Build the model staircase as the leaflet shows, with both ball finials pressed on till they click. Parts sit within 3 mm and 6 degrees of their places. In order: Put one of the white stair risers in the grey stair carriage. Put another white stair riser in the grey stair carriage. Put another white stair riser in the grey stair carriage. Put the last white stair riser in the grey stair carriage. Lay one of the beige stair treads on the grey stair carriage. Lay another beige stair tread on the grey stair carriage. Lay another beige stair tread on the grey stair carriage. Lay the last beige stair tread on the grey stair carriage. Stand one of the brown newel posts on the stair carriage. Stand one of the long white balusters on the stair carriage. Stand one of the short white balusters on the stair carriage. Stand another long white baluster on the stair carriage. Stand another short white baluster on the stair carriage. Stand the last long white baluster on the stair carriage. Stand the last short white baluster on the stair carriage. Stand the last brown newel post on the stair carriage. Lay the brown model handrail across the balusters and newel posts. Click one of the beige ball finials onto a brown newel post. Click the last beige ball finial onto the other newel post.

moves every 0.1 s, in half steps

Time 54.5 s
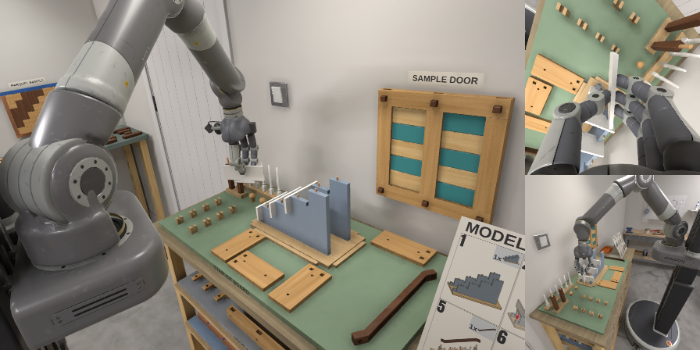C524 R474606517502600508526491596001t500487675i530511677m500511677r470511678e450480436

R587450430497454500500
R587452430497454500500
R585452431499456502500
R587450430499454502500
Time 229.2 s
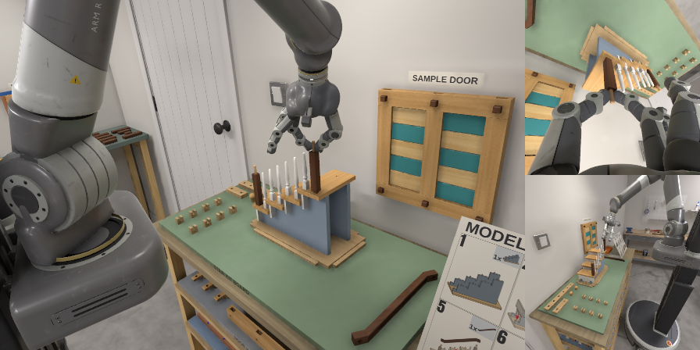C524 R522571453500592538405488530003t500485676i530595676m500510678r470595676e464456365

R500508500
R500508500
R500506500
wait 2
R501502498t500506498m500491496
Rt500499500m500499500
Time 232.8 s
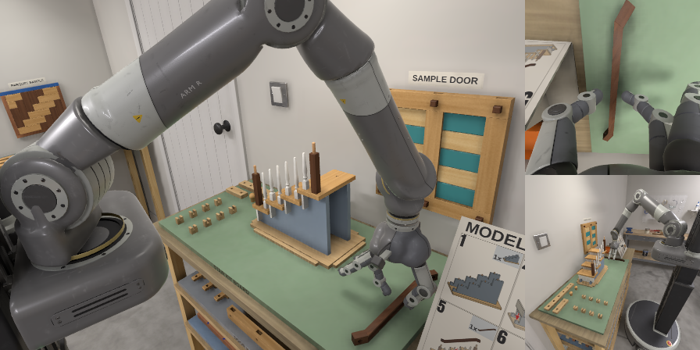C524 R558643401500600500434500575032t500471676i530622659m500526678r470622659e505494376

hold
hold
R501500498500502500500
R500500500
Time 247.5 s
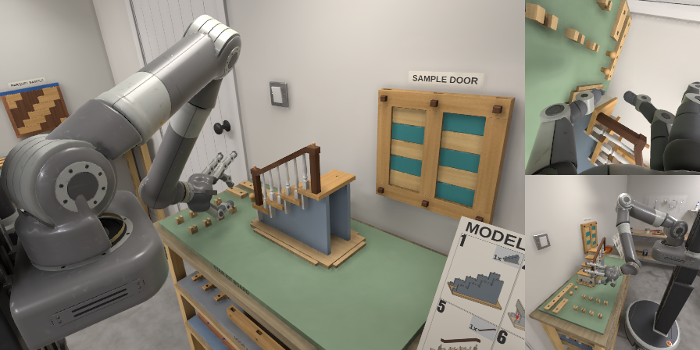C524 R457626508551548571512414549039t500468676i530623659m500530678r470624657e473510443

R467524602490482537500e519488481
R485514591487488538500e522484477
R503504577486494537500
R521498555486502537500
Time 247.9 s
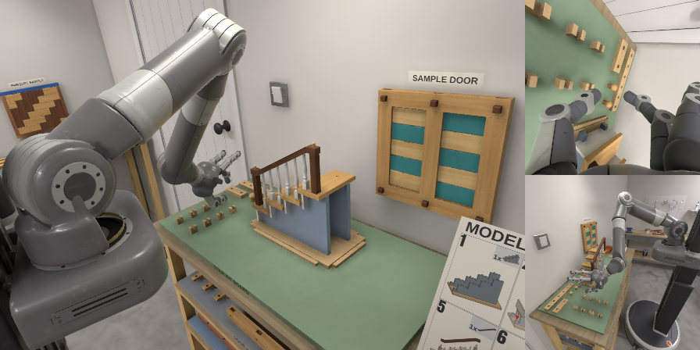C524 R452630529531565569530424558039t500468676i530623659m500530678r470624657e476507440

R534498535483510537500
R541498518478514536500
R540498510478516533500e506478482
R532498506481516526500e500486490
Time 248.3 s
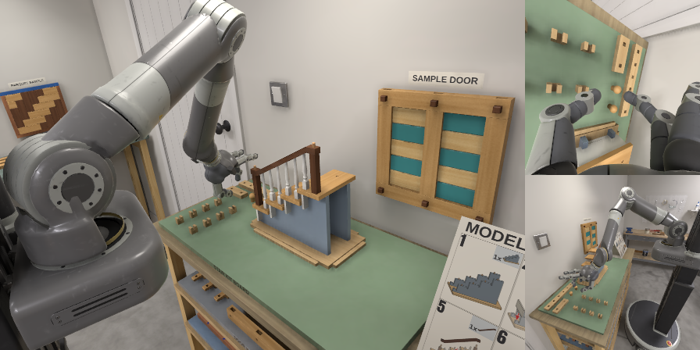C524 R460630534518581556554444563040t500468676i530623658m500530678r470624657e477501435

R529502504483512520500e491488498
R525500506483510517500e506504499
R525502506481510516500e526526495
R528506506479508515500e540544492
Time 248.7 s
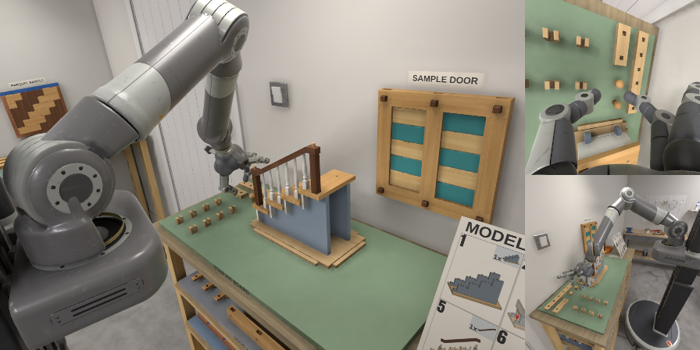C524 R466630535511590543566462564040t500468676i530623658m500530678r470624657e479502435

R530508507478506513500e545560493
R534508508475506511500e536568502
R538510506471504509500
R542512506471504506500
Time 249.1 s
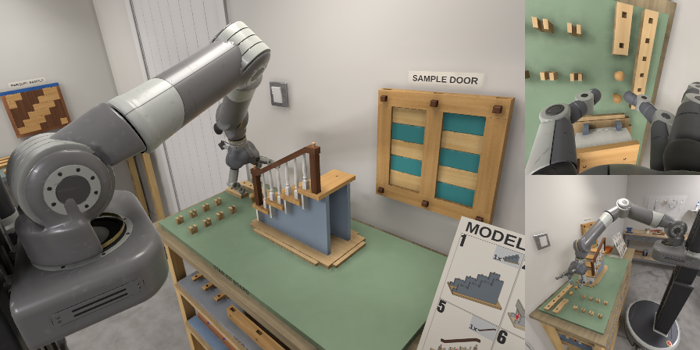C524 R473632536504597524572480567040t500468676i530623658m500530678r470624657e487516435

R539514504473504503500
R537516500478504499500
R530518497484504498500
R520522497488502499500
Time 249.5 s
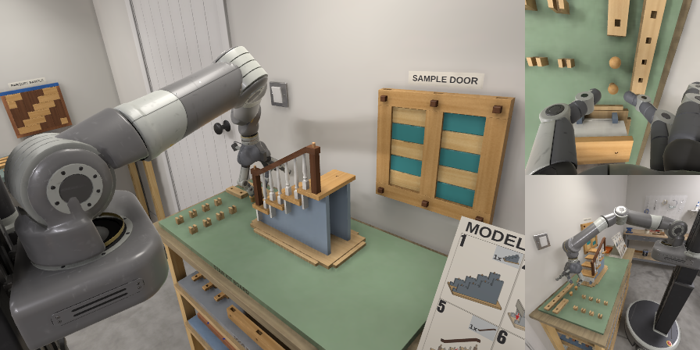C524 R481636536503600507574493567040t500468676i530623658m500530678r470624657e484527441

R511520498494502498500
R506514499
R503508500
hold
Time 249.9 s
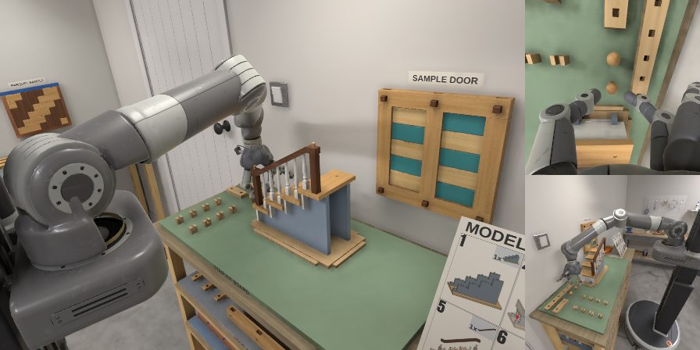C524 R483640536504600504575494566040t500468676i530623658m500530678r470624657e482530443

R500502500
hold
hold
R501512498t500506500i500502498m500495500
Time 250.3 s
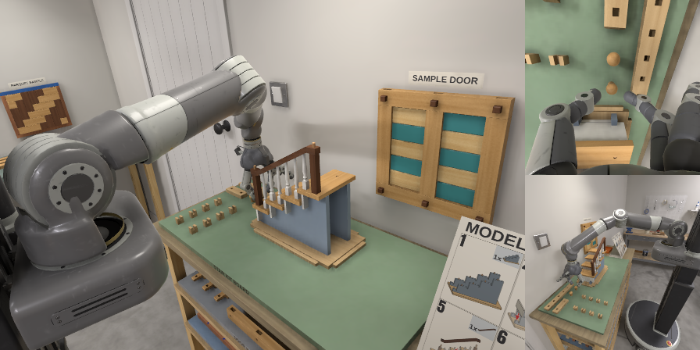C524 R483640536504600504575494566039t500468676i530623658m500530678r470624657e482530443

R503522500497500500500
R503526500m500495500
R502524501t500506500i500502498m500495500
R501520498t500506500m500495500
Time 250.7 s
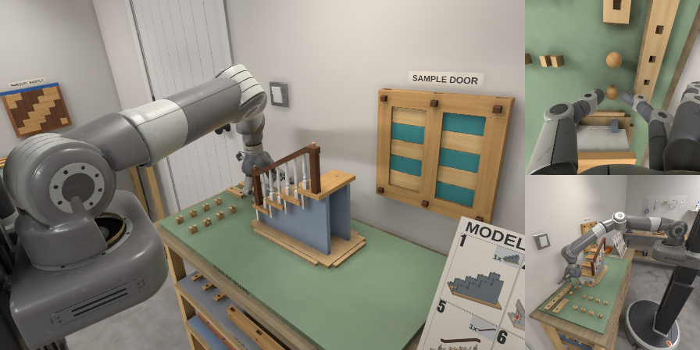C524 R483646536504600503575496566026t500475676i530622659m500524678r470624657e481535444

R500512500t500506500m500495500
Rt500506500m500495500
R500502500t500503499m500496499
Rt500508496i500500499m500487495r500497503
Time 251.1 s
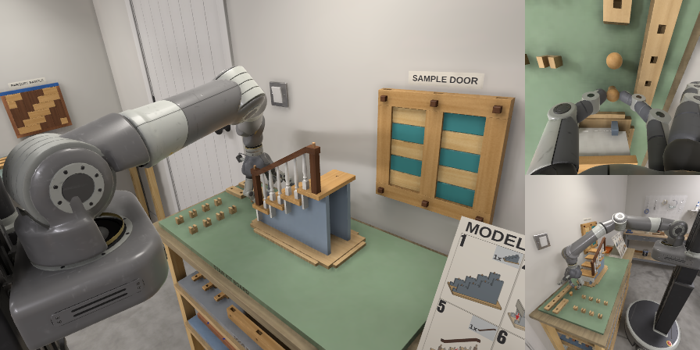C524 R483647536504600503575495566021t500478676i530622660m500522678r470624657e481536444

Rt500514494i500496503m500478491r500494505
Rt500516493i500493506m500476489r500492506
Rt500516494i500494505m500476490r500492506
Ri500495503r500492506
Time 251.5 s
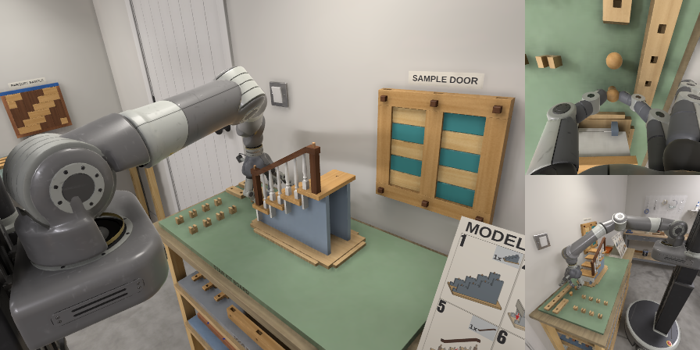C524 R484647536504600503575495566018t500479675i530613667m500520677r470616664e481536444

Ri500496503r500492505
R500498500i500498502r500492505
R500488500r500492505
R500472500r500493504
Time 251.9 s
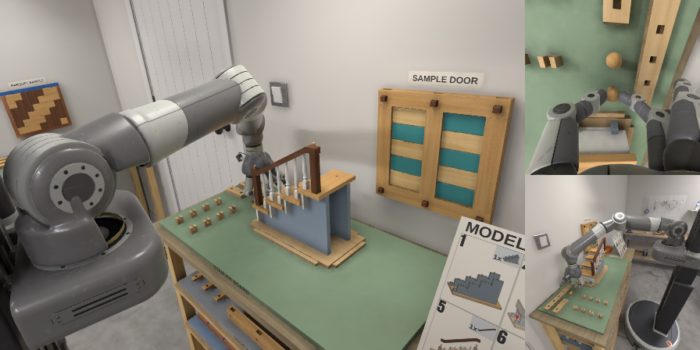C524 R484645536504600503575495566018t500479675i530608670m500520677r470606670e481535444

R501454498i500498501r500493504
R500438497i500496502r500493504
R498418499500498500500
R500400497500496500500i500496502r500494503
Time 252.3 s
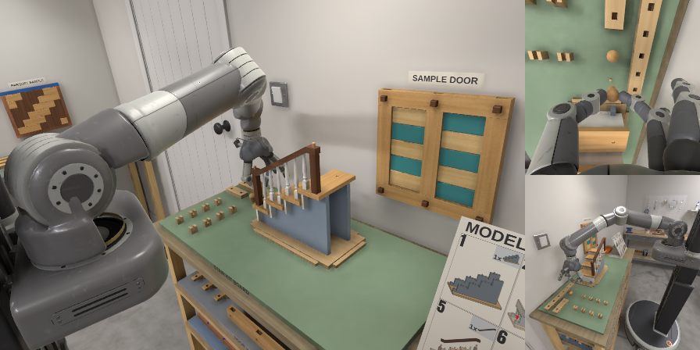C524 R483629536504600504574495567018t500479675i530604672m500520677r470599674e483526441

R500390490500490500500i500495503
R500388483499482502500
R500390470499478502500
R498396456497476500500
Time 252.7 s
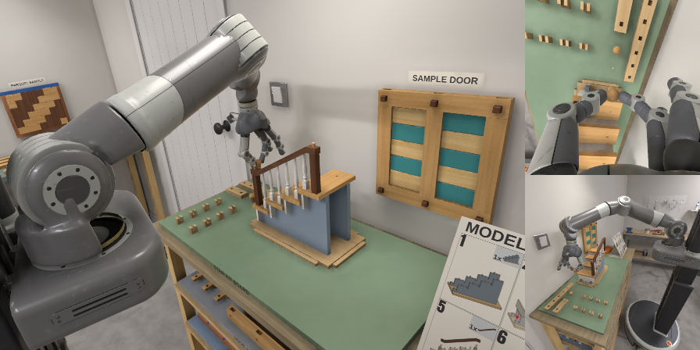C524 R483605530504600505564494576018t500479675i530600675m500520677r470595676e486511434

R498404439497476500500e515424439
R498416424499478502500
R498430412499478502500
R499442407497478500500
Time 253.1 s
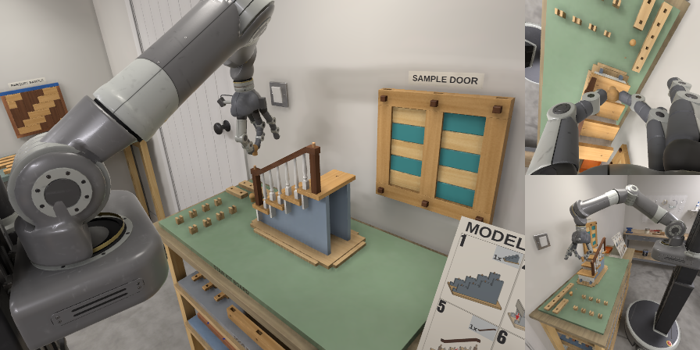C524 R483587513503600505550494587018t500479675i530600675m500520677r470595676e490494417

R499456417497482500500
R498472432497484500500
R498502452496488502500
R500526473498494503500
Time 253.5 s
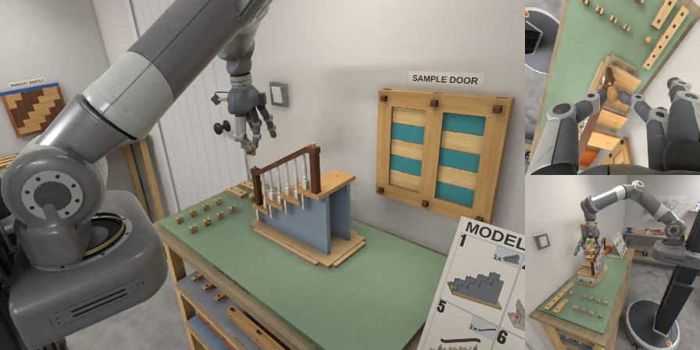C524 R482584500503600505540494591018t500479675i530600675m500520677r470595676e492486403

R500534490499496502500
R500528497
R498518499
R500510500
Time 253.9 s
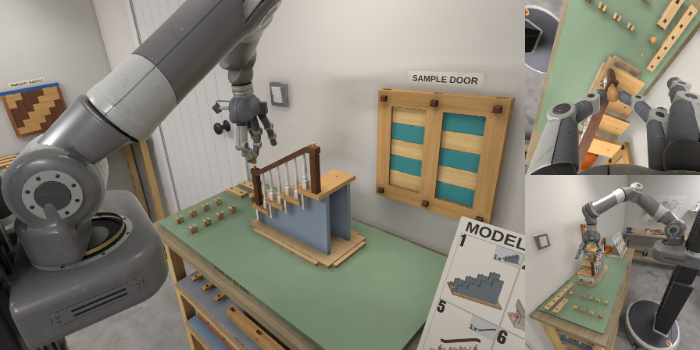C524 R482589499502600505539495592018t500479675i530600675m500520677r470595676e494489403

R500506500
hold
hold
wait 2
R502502501
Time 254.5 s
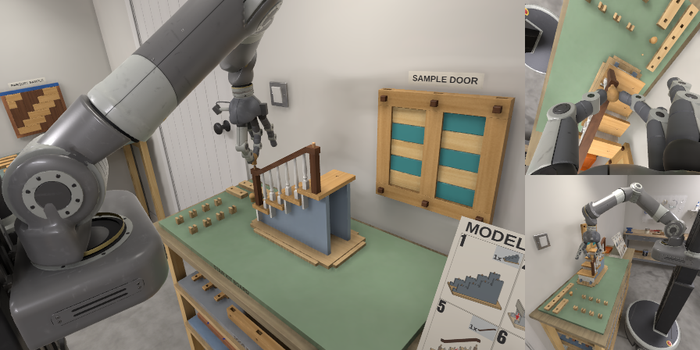C524 R483590499502600505539495592018t500479675i530600675m500520677r470595676e494489403

R502506501502500501500
R500506500
R500506500
R500506500
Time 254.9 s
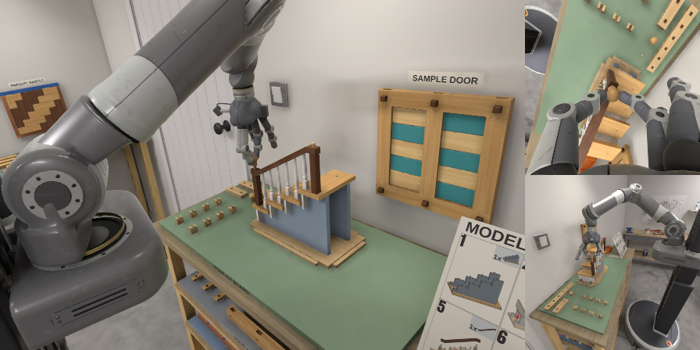C524 R483591499502600505539494592018t500479675i530600675m500520677r470595676e495490403

R500508500
R500508500
R500510500
R500510500
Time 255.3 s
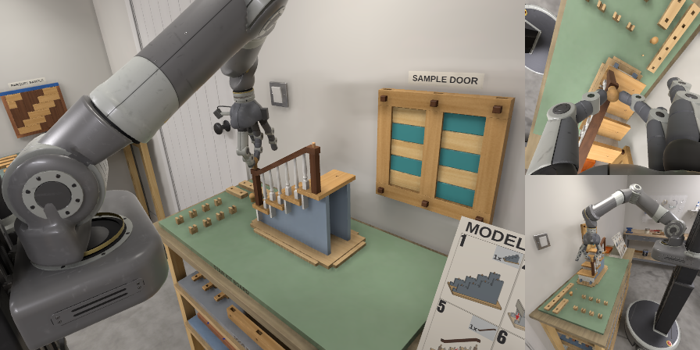C524 R483594499502600505539495592018t500479675i530600675m500520677r470595676e495491404

R500508500
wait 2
R500506500
R500508500
R501512498
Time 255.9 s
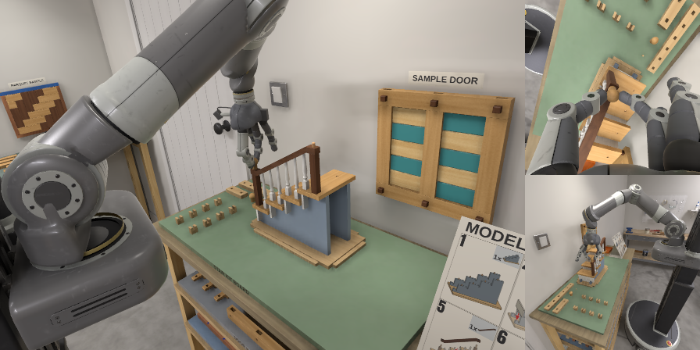C524 R482594499502600505539494592018t500479675i530600675m500520677r470595676e496491404

R501514498
R500514500
R500516500
hold
hold
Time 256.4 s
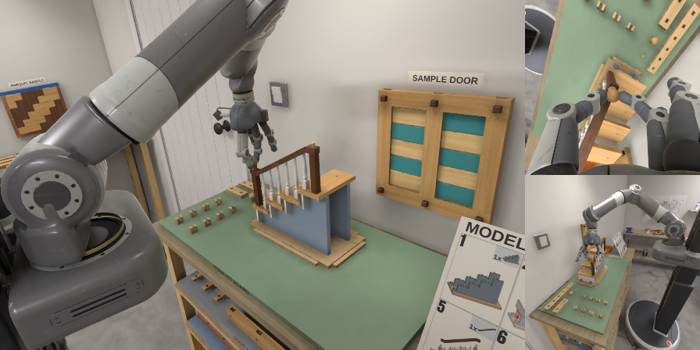C524 R482594499502600506539494592018t500479675i530600675m500520677r470595676e496491404

R503508500t500508497m500487496
R503500500t500499500m500499500
R501498498t500498500m500501500
R501496498t500498500m500502500
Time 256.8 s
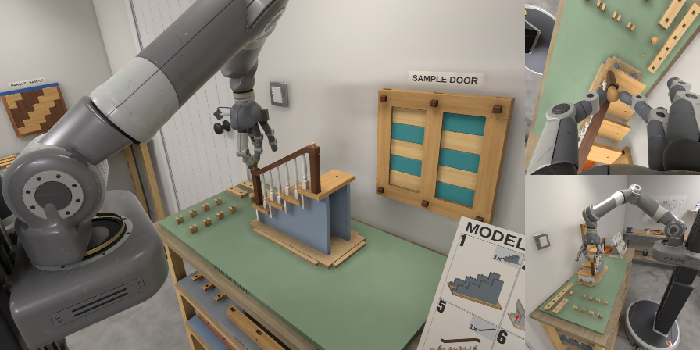C524 R483594499502600505539494592021t500478675i530600675m500522678r470595676e496491404

R500482500t500497500m500503500
R497466500t500492500i500507496m500508500r500508496
R484448501500504500500t500492500i500514491m500507500r500519490
R470436503500506500500i500514491r500520488
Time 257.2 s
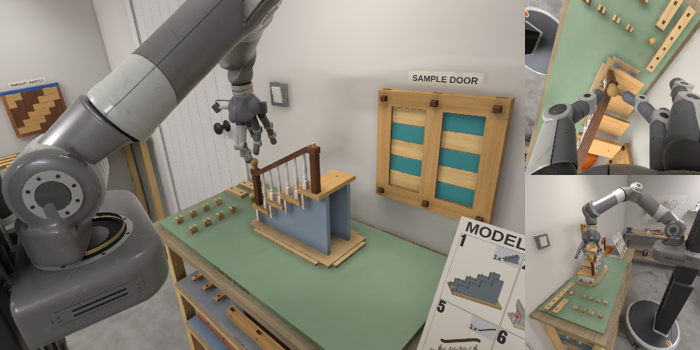C524 R481587499502600505540494591034t500472675i530605671m500528678r470603672e493487402

R463452513498506499500t500496500i500514490r500518488
R468480524497508500500i500513490r500512491
R478518541499510502500i500510492r500508493
R488550553500512500500r500504496
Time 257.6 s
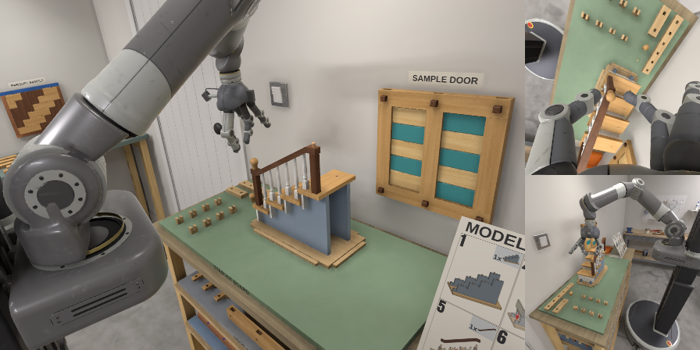C524 R474582505502600504546495589039t500468676i530622659m500530678r470622659e489485408

R495574564500516500500
R499588572500518500500i500501499
R500596574501518498500i500501499r500501499
R500596574503520500500
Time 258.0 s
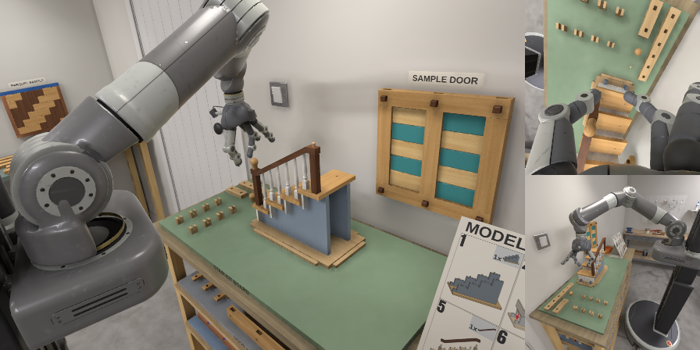C524 R474601520503600503557496582039t500468676i530623658m500530678r470624657e487500425

R500594574503520500500
R500594574504518498500i500502498
R500594574504518498500
R502592571503518500500
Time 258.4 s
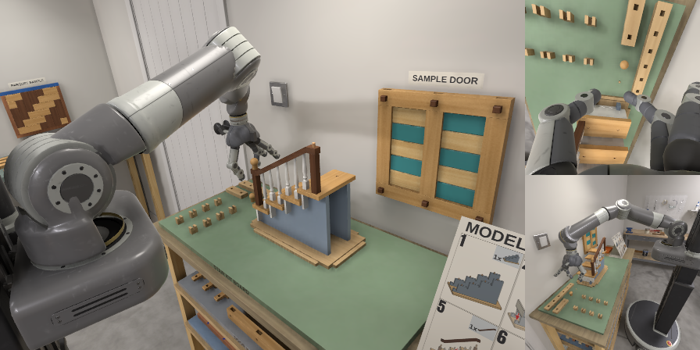C524 R474621536503600503569496572039t500468676i530623659m500530678r470624657e480519442

R501582560501514498500
R501570546502510497500
R501550526504506498500
R501534508
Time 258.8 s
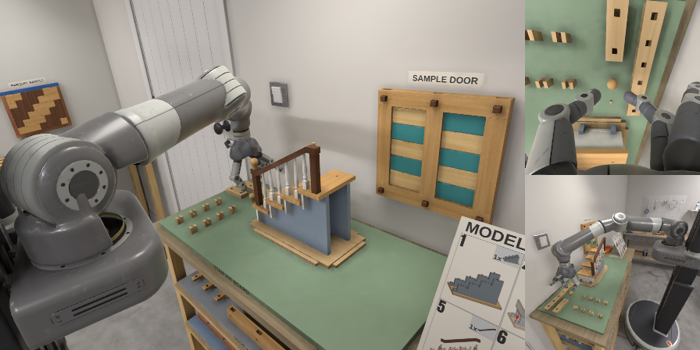C524 R473637547503600502575496567039t500468676i530623659m500530678r470624657e471536451

R503520500
R500512500
hold
R500502500
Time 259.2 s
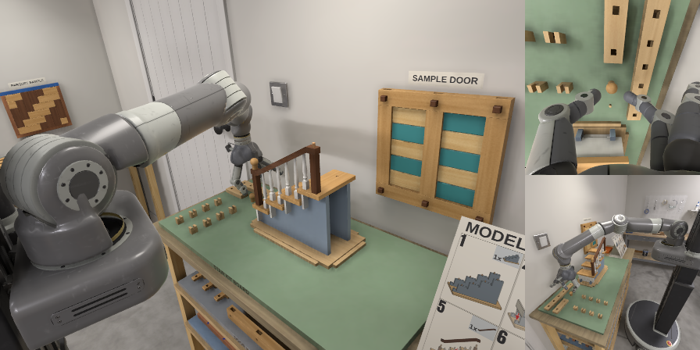C524 R474640547504600503575495566039t500468676i530623659m500530678r470624657e471538451

hold
hold
hold
R500510500t500504500i500502498m500496500
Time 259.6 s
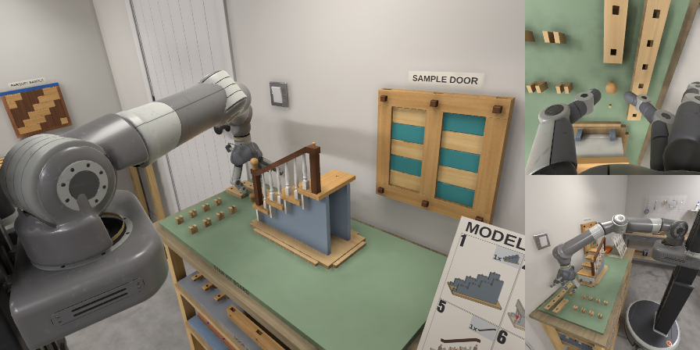C524 R474640547504600503575495566039t500468676i530623659m500530678r470624657e471538451

R500522500
R500528500t500504500m500496500
R500526500t500504500m500496500
R501518498t500504500m500496500
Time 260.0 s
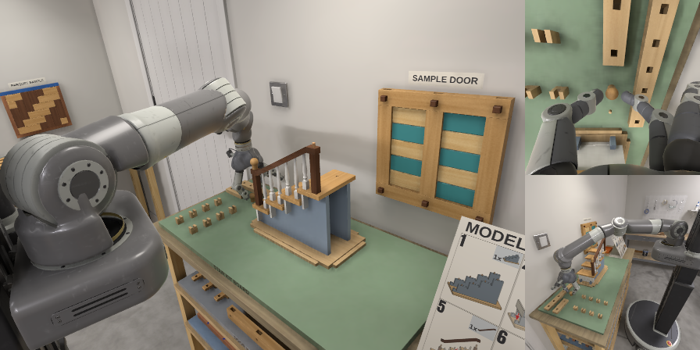C524 R474646547504600503575495566029t500473675i530622660m500525678r470624657e470542452

R501512498t500504500m500496500
Rt500504500m500496500
R500502500t500504500m500496500
Rt500504500m500496500
Rt500502500m500496499r500500501
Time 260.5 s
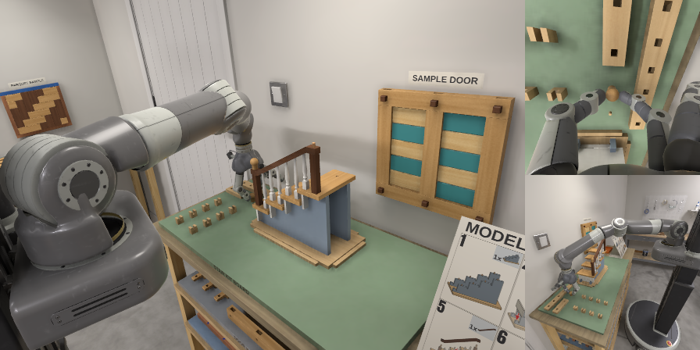C524 R474647547504600503575495566022t500477676i530622660m500521678r470624657e470543452

Rt500507497i500499500m500487495r500497503
Rt500513495i500496503m500479491r500493506
Rt500515494i500493506m500477490r500493506
Rt500515494i500494505m500477490r500492506
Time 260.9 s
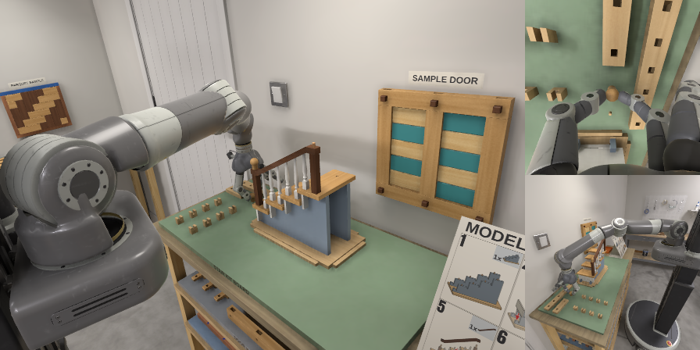C524 R474647547504600503575495566018t500478675i530615666m500519677r470619661e470543452

Ri500495503r500492506
Ri500496503r500492506
R500498500i500498501r500492505
R500486500i500501499r500492505
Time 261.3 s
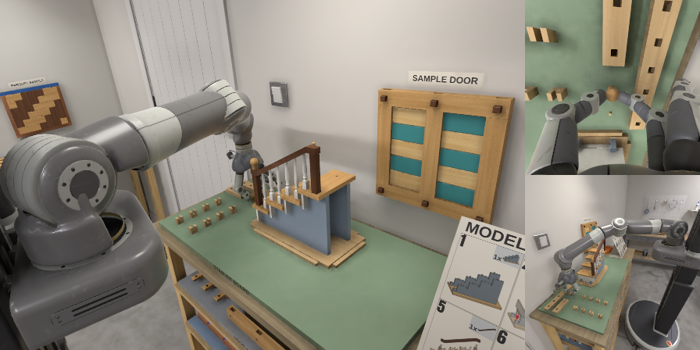C524 R474647547504600503575495566018t500478675i530608670m500519677r470610668e470543452

R500470497r500492505
R503452490502500501500i500497502r500492505
R505438479502496507500i500495503m500477491r500492504
R512420464503486520500
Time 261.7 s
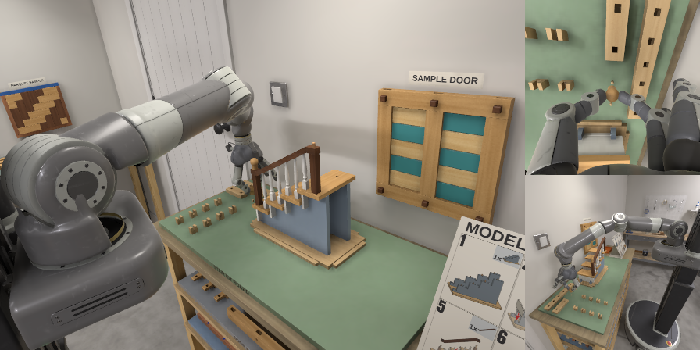C524 R474637545502600505574495567018t500478675i530606671m500519677r470600674e475534448

R516406452506474532500e581446430
R519398444509468539500i500498501r500497501
R517394443510466540500
R514394443511466535500e576512417
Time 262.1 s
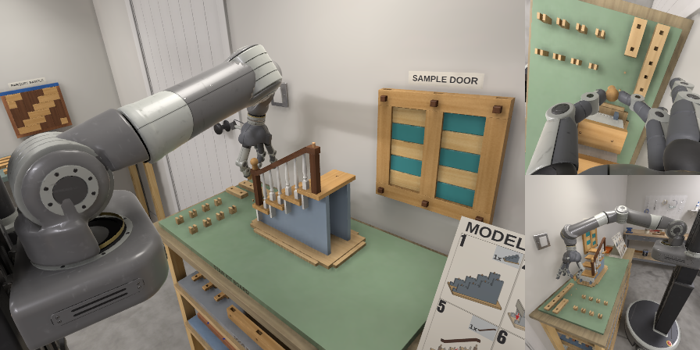C524 R477615533475597509557507582018t500478675i530602673m500519677r470596676e493524431

R515396442510468530500i500498501e570540422
R521398438509472522500e558546428
R526400437509476512500e543518435
R528404431509478502500
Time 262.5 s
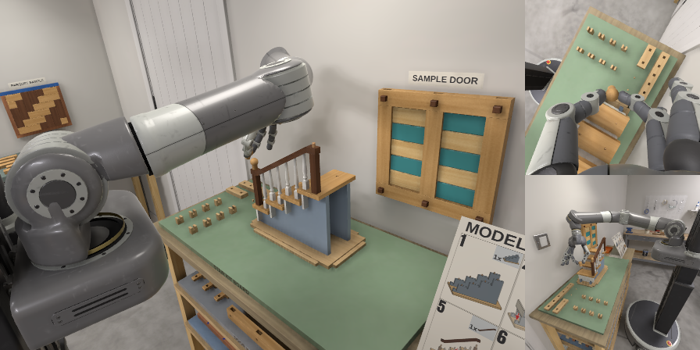C524 R481592520460591510537506593018t500478675i530601674m500519677r470595676e506530414

R533410425506480492500i500498501
R538416418503482482500
R542424416501484476500
R546432414498486469500
